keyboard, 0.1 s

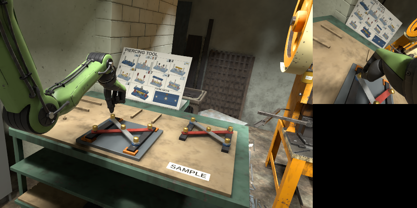R -139 340 847, 0 100 0, 43 0 90, 0, tips 13 39 124, 18 49 125, 7 43 72, -10 41 64. Base. Camera 427, 3 34 94, 99 -10 0

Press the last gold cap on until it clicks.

> f4 w1 ring 0 0 -1
